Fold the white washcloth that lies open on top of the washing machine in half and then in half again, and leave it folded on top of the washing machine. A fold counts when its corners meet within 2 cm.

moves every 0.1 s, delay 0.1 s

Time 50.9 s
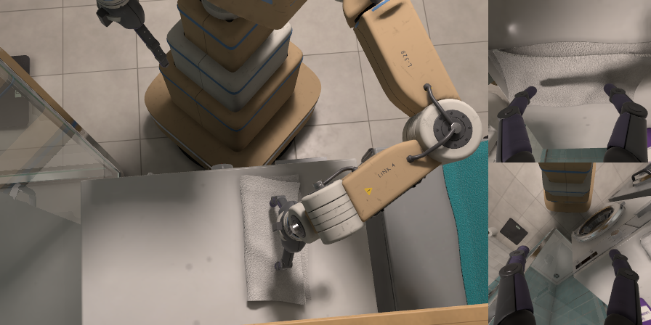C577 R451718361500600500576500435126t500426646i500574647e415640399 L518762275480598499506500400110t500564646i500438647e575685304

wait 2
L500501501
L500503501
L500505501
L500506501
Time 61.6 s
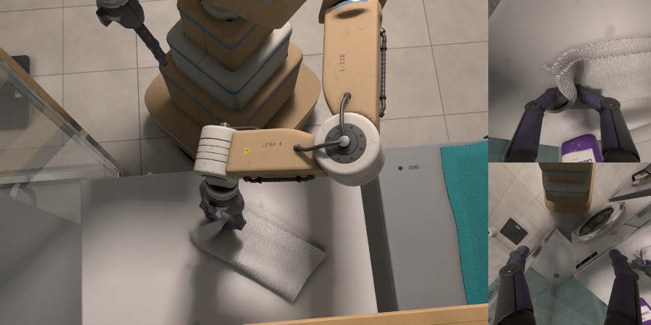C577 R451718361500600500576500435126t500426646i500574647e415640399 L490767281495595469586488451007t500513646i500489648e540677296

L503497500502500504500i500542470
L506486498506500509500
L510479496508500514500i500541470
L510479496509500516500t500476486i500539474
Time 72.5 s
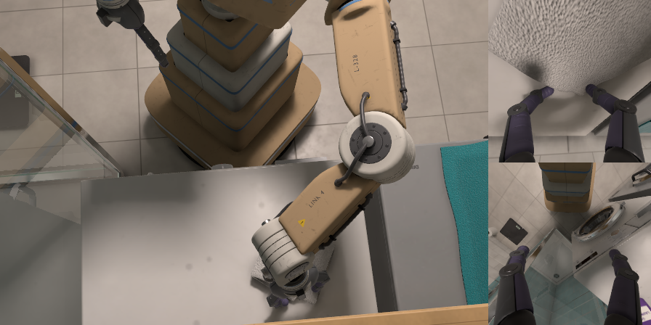C577 R451718361500600500576500435126t500426646i500574647e415640399 L530767245519595475591492540051t500534646i500467646e549675296

L500500502
hold
Lt500494500i500507500
L499500500500502500500t500497500i500505500
L498500500500504500500t500487497i500519495
L497500499500505500500t500495500i500505500
L497501499500505499500i500503501
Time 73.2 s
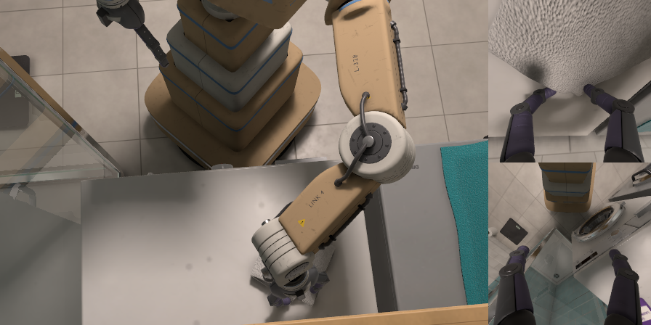C577 R451718361500600500576500435126t500426646i500574647e415640399 L530767245518595475592492538039t500529645i500474646e549675296

L497501499500505499500i500499501
L497501499500505499500t500488497i500517495
L497500498501505499500t500478492i500530487
L498500499501505499500t500479492i500528487
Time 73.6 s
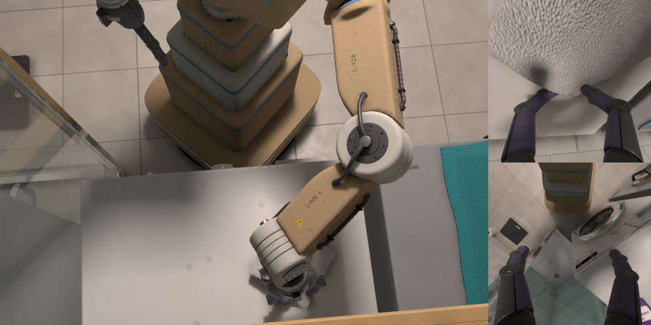C577 R451718361500600500576500435126t500426646i500574647e415640399 L528767244518595474595491531027t500524645i500480645e548675296

L499500500500503500500t500490497i500513495
Lt500496500i500505499
Lt500499501i500502501
Lt500500501i500500501
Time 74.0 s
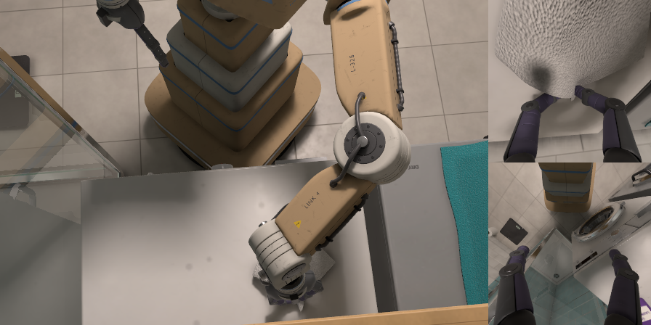C577 R451718361500600500576500435126t500426646i500574647e415640399 L528767243517595474596490526005t500514643i500492642e547675296

L500501502t500501501i500498502
Lt500501501i500498502
Lt500502501i500497502
hold
Lt500501501
Lt500501501
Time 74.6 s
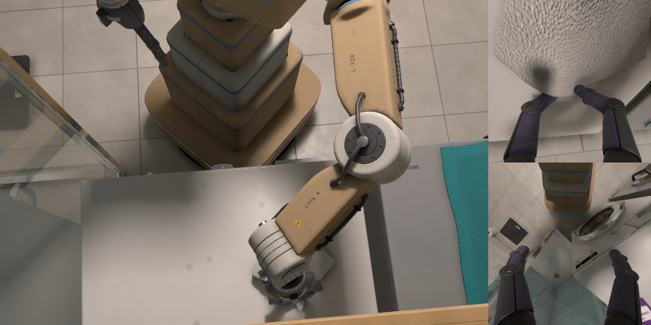C577 R451718361500600500576500435126t500426646i500574647e415640399 L528767243517595474596490526011t500516645i500488645e547675296

L499499501t500503501i500498501
L498497501t500509501i500490501
L497496500t500515501i500483501
L496494500t500515500i500482500
L496492500t500510500
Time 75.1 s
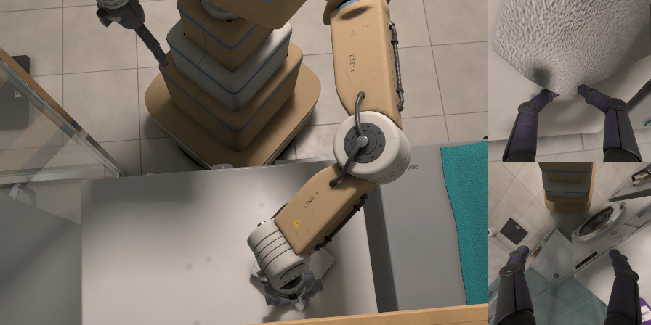C577 R451718361500600500576500435126t500426646i500574647e415640399 L527766243517595474596490526028t500524646i500480647e547675296

L497488501t500504500
L503480502
L512467503
L524463505
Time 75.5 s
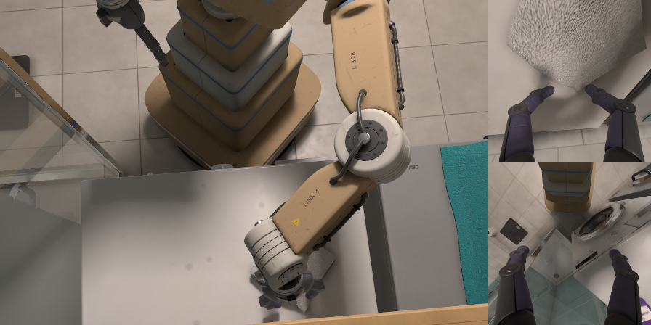C577 R451718361500600500576500435126t500426646i500574647e415640399 L526761243517595474596490526049t500533646i500467646e548672296

L535466506
L542474507
L544478508
L536484507
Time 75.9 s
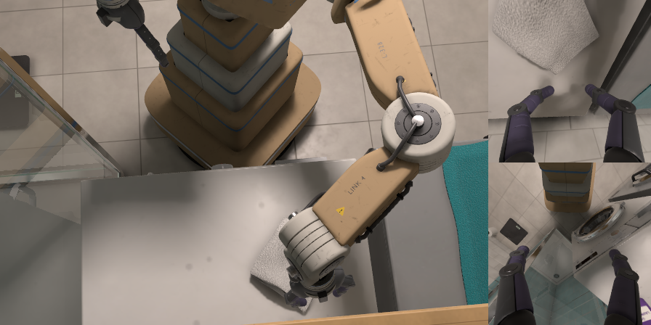C577 R451718361500600500576500435126t500426646i500574647e415640399 L539747245517595474596490526050t500533646i500467646e562666299

L517493504
L504499501
hold
hold
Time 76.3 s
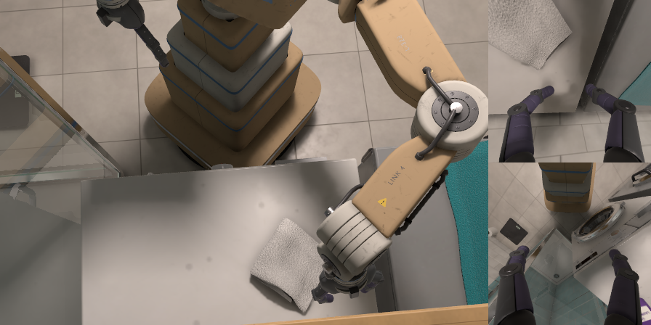C577 R451718361500600500576500435126t500426646i500574647e415640399 L549743246517595474596490526050t500533646i500467646e570665302

hold
L499501502500507503500t500495500i500505500
L498503502499514507500
L497506503499517509500
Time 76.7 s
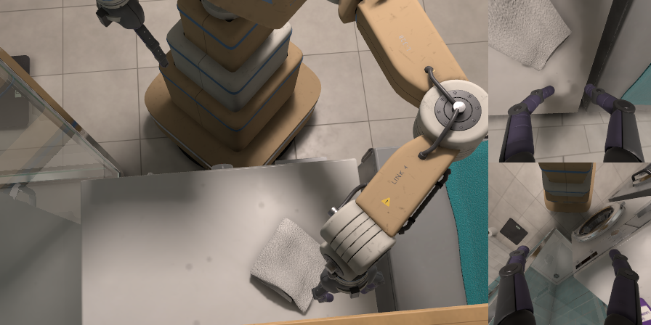C577 R451718361500600500576500435126t500426646i500574647e415640399 L549743246513596473598493520045t500531646i500469646e572666303

L495508503499517509500t500497499i500504499
L492510503499518509500t500492498i500512497
L491513503499518509500t500498500i500503500
L491515504500517509500t500502501i500498501
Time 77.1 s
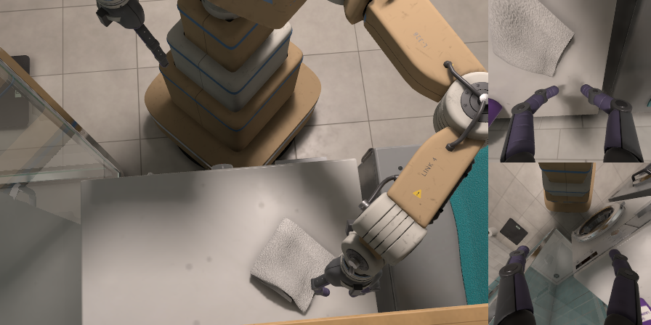C577 R451718361500600500576500435126t500426646i500574647e415640399 L546747247494596471600505495031t500524645i500477645e581669307

L491516504500517509500
L491517503499517509500
L492518503499517509500
L492518503499518509500
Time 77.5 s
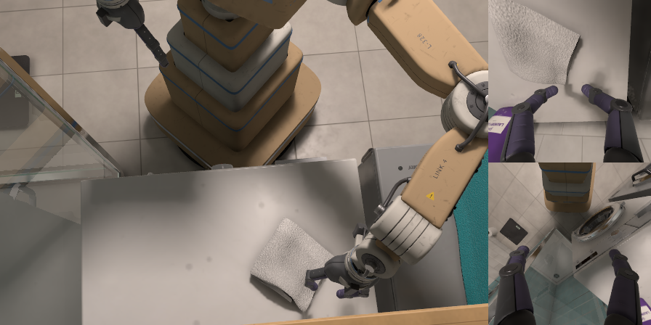C577 R451718361500600500576500435126t500426646i500574647e415640399 L541754248475594475594517471038t500528646i500473646e585673310

L494517502499517509500
L496517502499517509500
L498516502499516508500
L499511501499510505500
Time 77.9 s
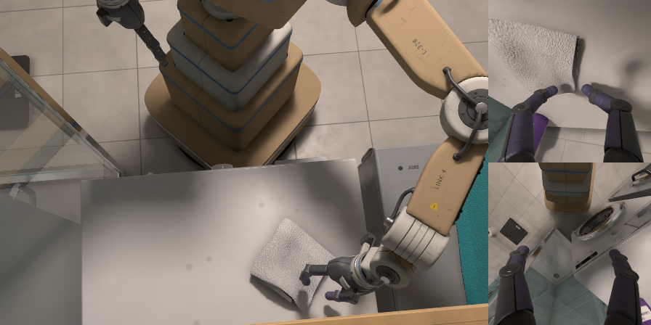C577 R451718361500600500576500435126t500426646i500574647e415640399 L539761248459589483581528449038t500528646i500473646e585676310

L500504501499504503500
hold
L500500502500500500500
hold
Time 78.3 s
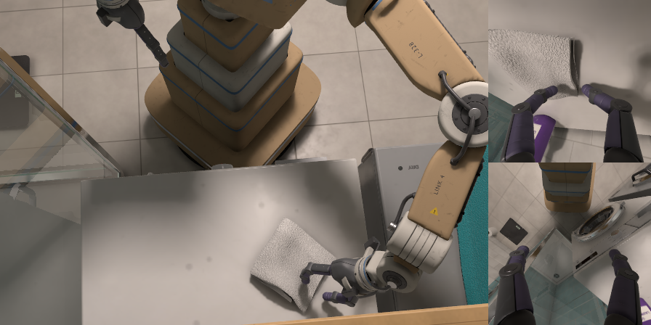C577 R451718361500600500576500435126t500426646i500574647e415640399 L538762248454588485577530443038t500528646i500473646e584677309

hold
L500502501
L500505501
L500506501
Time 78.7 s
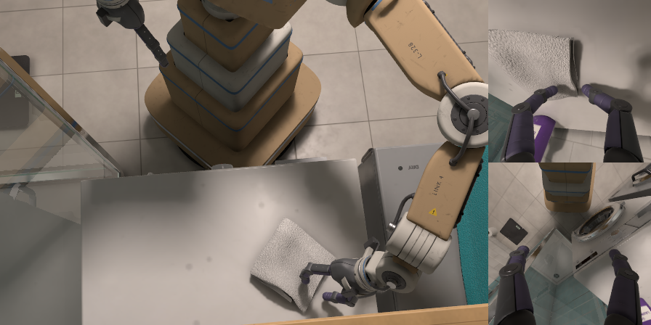C577 R451718361500600500576500435126t500426646i500574647e415640399 L538763248454588485577530444038t500528646i500473646e583677309

L500506502
L500505502
L499505501
L499504501
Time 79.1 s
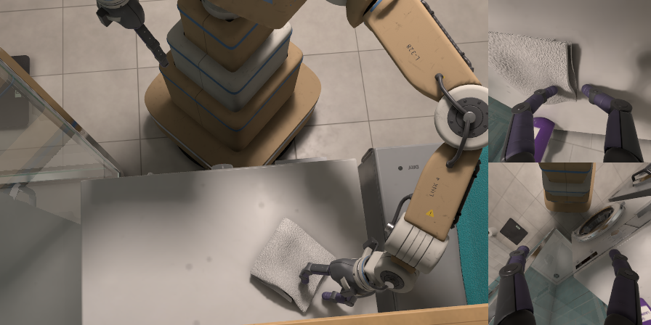C577 R451718361500600500576500435126t500426646i500574647e415640399 L538765248454588485577530443038t500528646i500473646e583677308

L500500501
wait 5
Lt500499500i500501500
L499501502499500499500t500495500i500504500
L498502503497500496500
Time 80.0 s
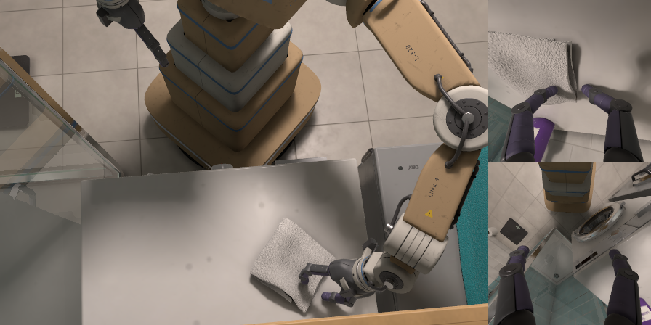C577 R451718361500600500576500435126t500426646i500574647e415640399 L538766248454588485577530444038t500527646i500473646e582678308

L497502504t500495500i500504500
L497501503500500500500t500496500i500504500
L498501503503500503500t500496500i500504500
L498501503503500504500t500496500i500504500
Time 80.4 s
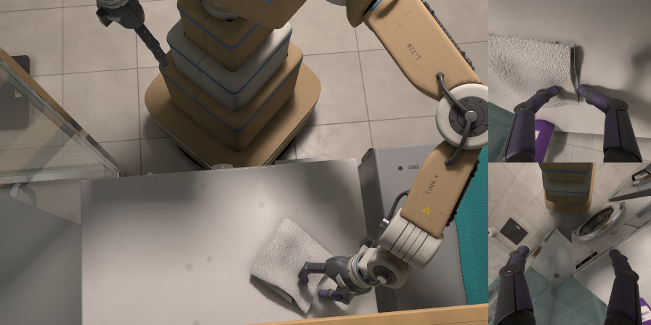C577 R451718361500600500576500435126t500426646i500574647e415640399 L538766249457589483578527443027t500521646i500477646e583678309

L498501503504500505500t500496500i500504500
L498501503504500506500t500496500i500504500
L497501503505500507500t500496500i500504500
L498502503506500509500t500496500i500504500
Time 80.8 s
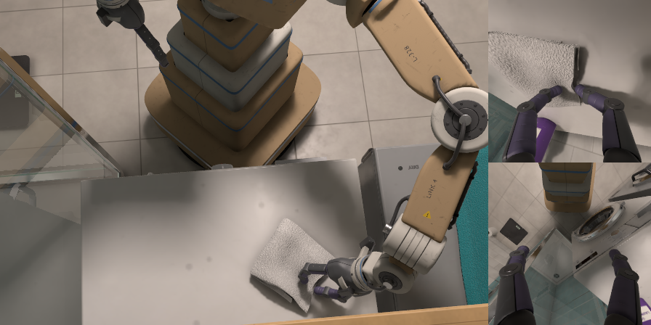C577 R451718361500600500576500435126t500426646i500574647e415640399 L537766250451586488575535445019t500517646i500481646e582678308

L498501502507500510500t500496500i500504500
L498501503508500510500t500496500i500504500
L498501502506500508500t500496500i500505500
Lt500496500i500505500
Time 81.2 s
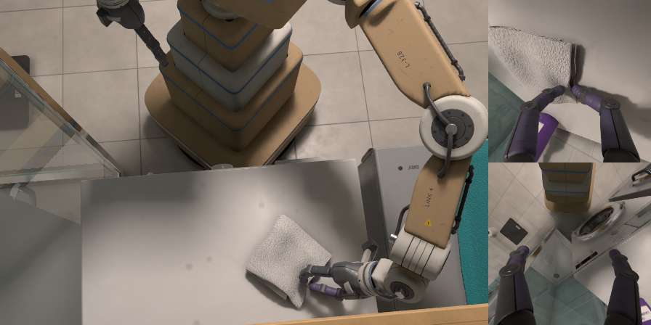C577 R451718361500600500576500435126t500426646i500574647e415640399 L536767250440580496570550449010t500511646i500485646e578681306

L500500502500500502500t500496500i500505500
Lt500496500i500505500
L500501501500500500500t500496500i500505500
Lt500495500i500506500
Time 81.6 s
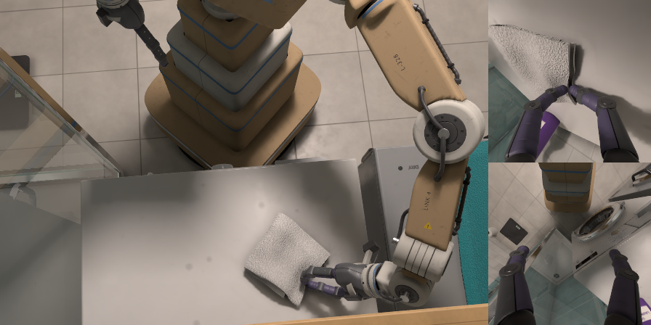C577 R451718361500600500576500435126t500426646i500574647e415640399 L535767251436577498568555450001t500507646i500490647e578683306

Lt500494500i500507499
L500500502t500494499i500509498
Lt500490495i500516493
L500498501499500499500t500494496i500512494
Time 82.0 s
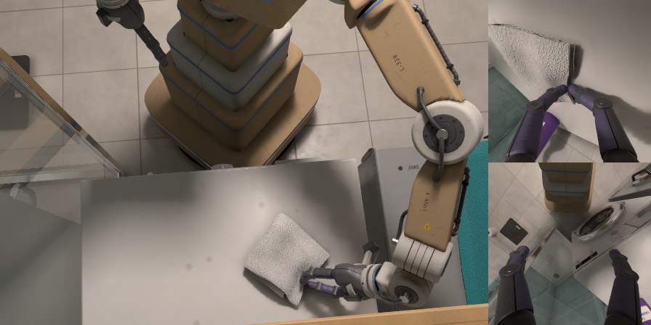C577 R451718361500600500576500435126t500426646i500574647e415640399 L535767250437577498568554450000t500506648i500490649e577683305

L500495501498500497500t500507498i500498497
L500493501497500496500t500520499i500485498
L499493502496501495500t500522499i500480499
L499493502495501495500t500517500
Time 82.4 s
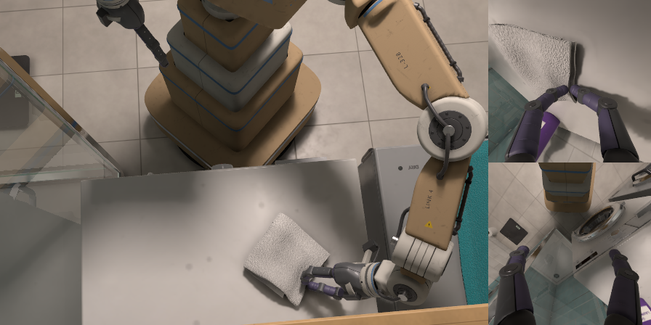C577 R451718361500600500576500435126t500426646i500574647e415640399 L535765250439579496569551449008t500513646i500488646e579681306

L499493502495501494500
L499492502495501493500t500502500
L497492503494501492500
L496494503493501490500
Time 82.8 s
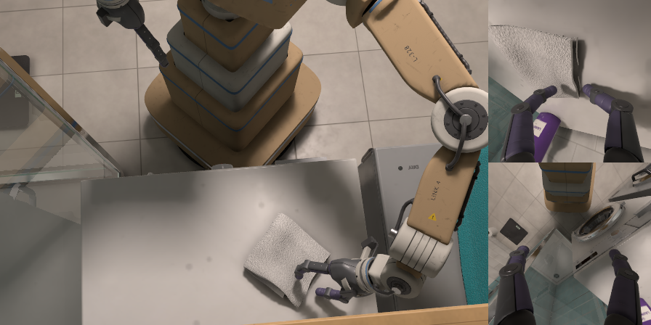C577 R451718361500600500576500435126t500426646i500574647e415640399 L535762251446584491573541445042t500530646i500471647e582678308

L495496503491501489500
L495499503490502488500
L496502504490502487500
L498503503493501490500
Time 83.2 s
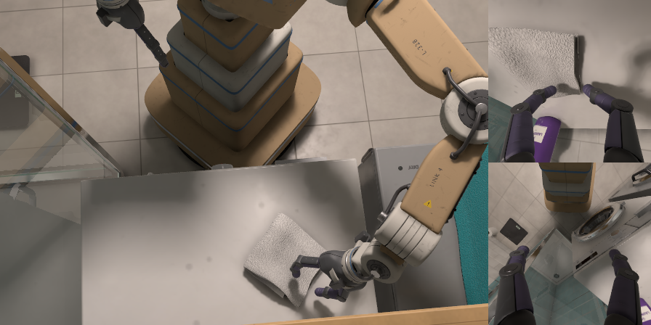C577 R451718361500600500576500435126t500426646i500574647e415640399 L534761251459590482577522440042t500529646i500471647e585676310

L499502502
hold
hold
hold
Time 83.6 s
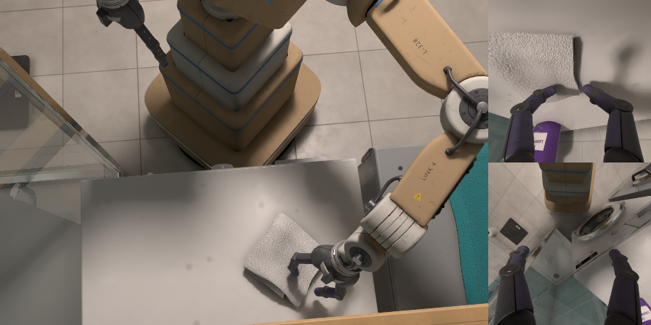C577 R451718361500600500576500435126t500426646i500574647e415640399 L534762251467592476578512438042t500529646i500471647e585676310

L500502501
L500504501
L500505501
L500506502
L500506502
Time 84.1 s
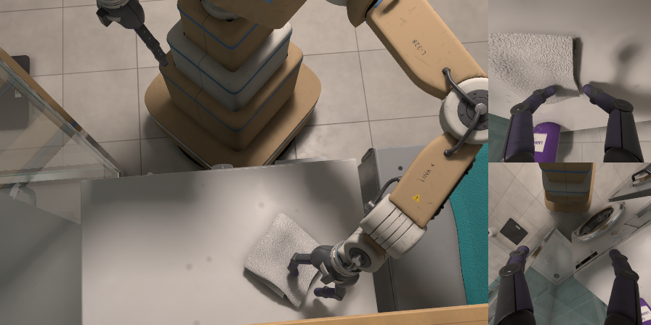C577 R451718361500600500576500435126t500426646i500574647e415640399 L534763251467591477577512438042t500529646i500471647e584676309

L500506501
L500506501
L500505502
L500504501
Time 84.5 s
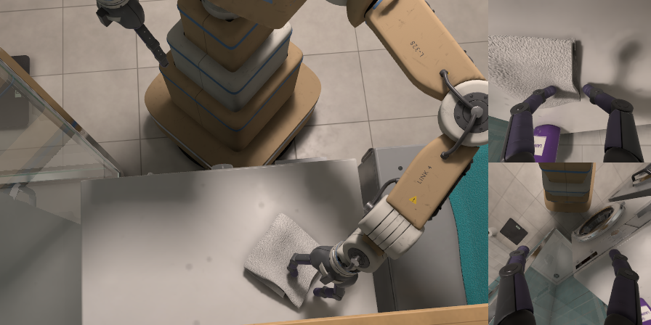C577 R451718361500600500576500435126t500426646i500574647e415640399 L534765251467592477577512438042t500529646i500471647e584677309

L500505501
L500505501
L500499501
Li500501501
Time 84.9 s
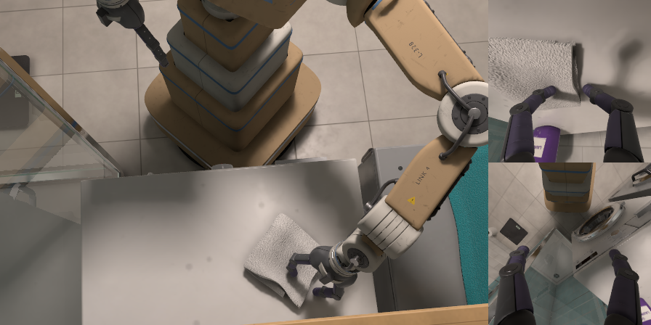C577 R451718361500600500576500435126t500426646i500574647e415640399 L533767251467591477577512438042t500529646i500471646e584677309

hold
hold
hold
hold
L500501502500500501500t500495500i500506500
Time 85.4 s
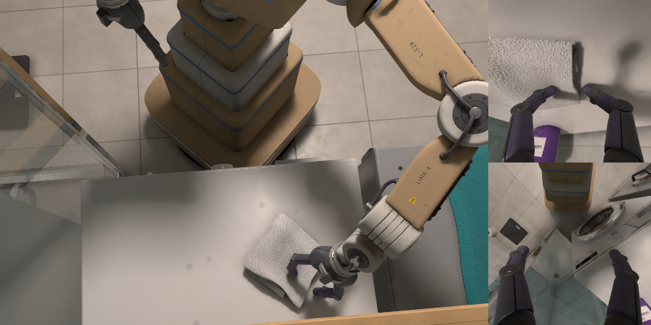C577 R451718361500600500576500435126t500426646i500574647e415640399 L533766251467591477577512438042t500529646i500471647e584677309

L499503502502500503500i500505500
L499503502503500504500t500495500i500505500
L499502502503500503500t500495500i500505500
L498502503502500502500t500495500i500505500
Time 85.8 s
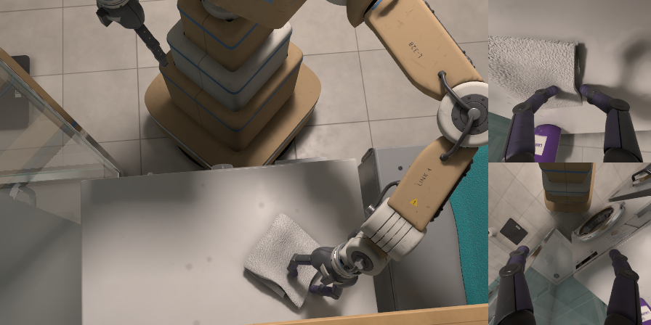C577 R451718361500600500576500435126t500426646i500574647e415640399 L533766252463591480577517438033t500524646i500474647e584677309

L497502503502500502500t500495500i500505500
L497501503502500503500t500495500i500505500
L498502503502500503500t500495500i500505500
L498502503502500503500t500495500i500505500
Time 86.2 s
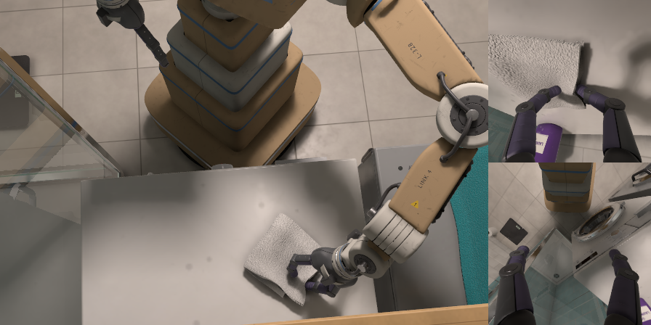C577 R451718361500600500576500435126t500426646i500574647e415640399 L532766252459590482576522439022t500518646i500480646e583677309

L498502503503500503500t500494500
L497502504503500503500t500494499i500505500
L497502504502500503500t500493499
L497501503502500503500t500494499i500504500
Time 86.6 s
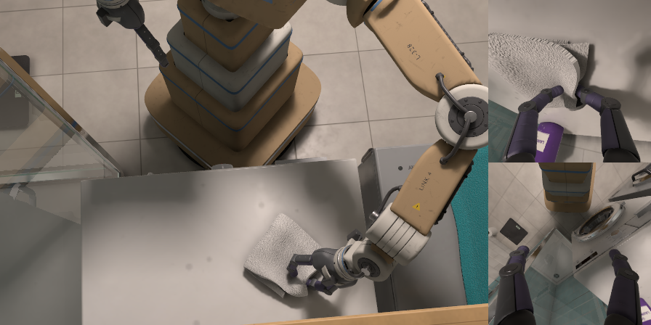C577 R451718361500600500576500435126t500426646i500574647e415640399 L531767253455588486575528440012t500513646i500484646e583678308

L499501503502500502500t500495500i500503501
L499502503502500502500t500494500i500504501
L499502502501500501500t500494499
L499502502t500494497i500507497
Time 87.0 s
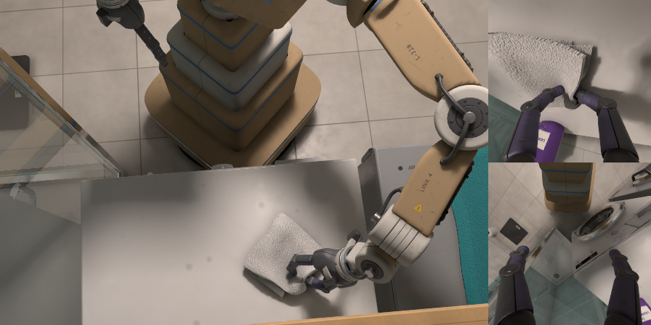C577 R451718361500600500576500435126t500426646i500574647e415640399 L530766254452587488574532441008t500510647i500485647e583678308

Lt500482491i500524489
Lt500473484i500537478
Lt500470481i500542473
Lt500472482
Lt500473482
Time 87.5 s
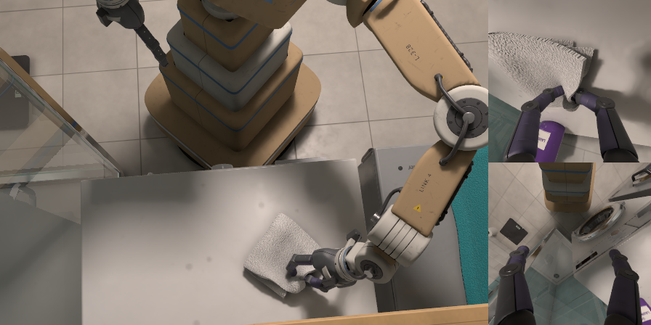C577 R451718361500600500576500435126t500426646i500574647e415640399 L530767254452587488574532441002t500505645i500487646e583678308

hold
L499499502
L498495503
L498491504501500501500
L497487505502500503500
L496483505503500504500
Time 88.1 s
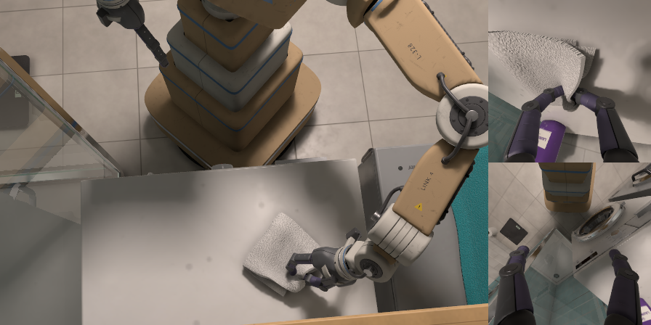C577 R451718361500600500576500435126t500426646i500574647e415640399 L530765255452587489574533441002t500505645i500487646e583678309

L495481506504500505500
L495484505504500505500
L497492503
hold
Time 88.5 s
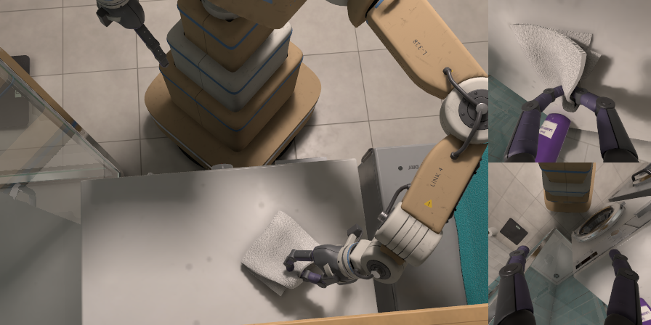C577 R451718361500600500576500435126t500426646i500574647e415640399 L528757256446584493571541443001t500505645i500487646e585676310

hold
hold
hold
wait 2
L503507499499500498500
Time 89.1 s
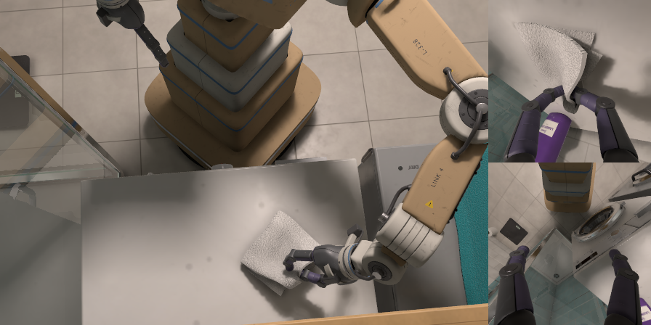C577 R451718361500600500576500435126t500426646i500574647e415640399 L527757256446584493571541443001t500505645i500487646e585676310

L506515497497501496500
L506518496496501495500
L505516496496500495500
L503513498497499497500
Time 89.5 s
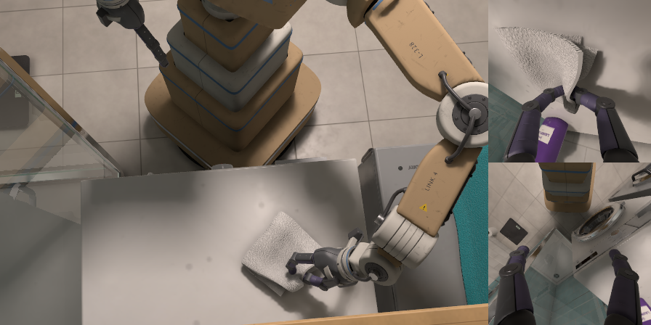C577 R451718361500600500576500435126t500426646i500574647e415640399 L529763255450586491572535441001t500505645i500487646e584677309

L501509500
L500505502
L500502501i500540474
hold
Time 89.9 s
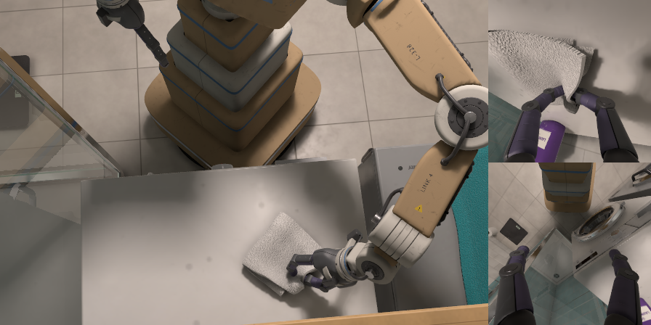C577 R451718361500600500576500435126t500426646i500574647e415640399 L530766254452587489574533441001t500505645i500487646e583678308

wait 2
L500501502498500498500t500474483
L500501502497500496500t500483489i500530483
L501500501497500495500t500503498i500508496
L502501500497500495500t500517501i500491501
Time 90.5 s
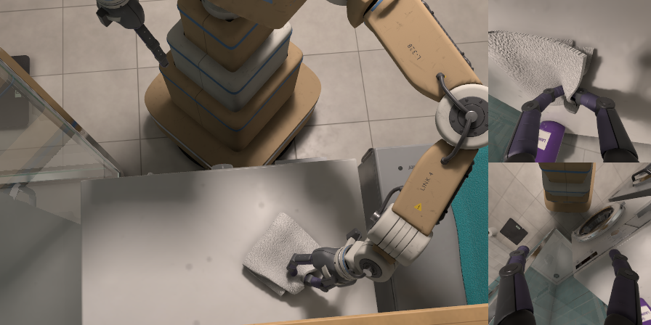C577 R451718361500600500576500435126t500426646i500574647e415640399 L530766254454588487574530440002t500505645i500487646e583678309

L502501500496500496500t500518501i500488501
L502501500496500496500t500516501i500485502
L502500499496500496500t500506500i500488501
L502500499497500496500t500501500i500491501
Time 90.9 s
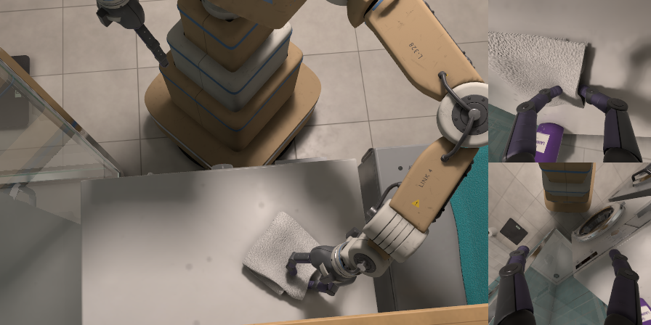C577 R451718361500600500576500435126t500426646i500574647e415640399 L531766253459590483576523439029t500524646i500479646e584678309

L502500499498500497500t500498500
L502500500498500498500i500497500
L502496499i500499500
L503492499i500501500
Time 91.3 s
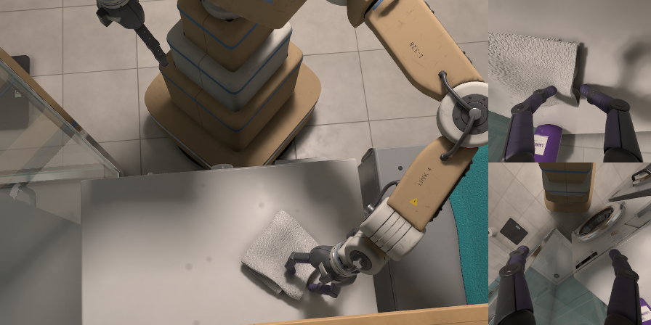C577 R451718361500600500576500435126t500426646i500574647e415640399 L532766252463591480577517438037t500525646i500471647e584677309

L503488499i500503500
L502485499500501499500i500505500
L496483498502506497500
L489484498503511494500i500503500
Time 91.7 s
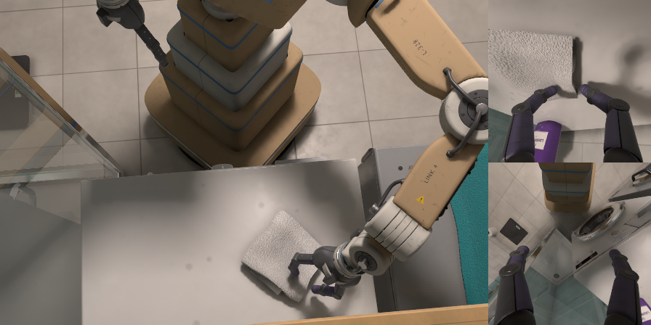C577 R451718361500600500576500435126t500426646i500574647e415640399 L533761251464591479577516438035t500524646i500473647e585676310

L481488499503512494500
L477492500503512494500
L476497501503511494500e465489484
L475499501503512494500e461491485
